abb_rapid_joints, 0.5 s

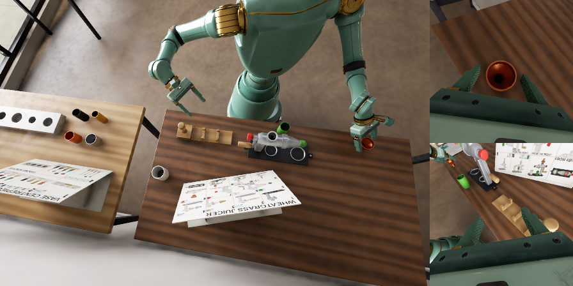R joints -37 41 64 123 -96 87 -75, 326 -439 149, 65 54 -53, 63 -77 0, 80. L joints 40 22 -26 100 34 -108 -97, 618 283 50, 64 30 -71, 43 -90 0, 84. Torso joints 297. Base. Camera 755 -393 949, -29 0 -96, 19 98 -5
T_ROB_R: MoveAbsJ [-36.8,41.4,63.6,123.5,-95.9,86.9,-74.7], vmax, fine, tool0;
T_ROB_R: g_MoveTo 80.0;
T_ROB_L: MoveAbsJ [40.0,22.3,-26.5,100.4,34.1,-108.2,-96.7], vmax, fine, tool0;
T_ROB_L: g_MoveTo 84.4;
Set_torso [296.9];
Set_base [0.0,0.0,0.0];

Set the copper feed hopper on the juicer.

T_ROB_L: MoveAbsJ [40.4,23.2,-27.6,98.3,32.9,-104.5,-97.7], vmax, fine, tool0;
Set_base [-0.1,0.3,0.0];
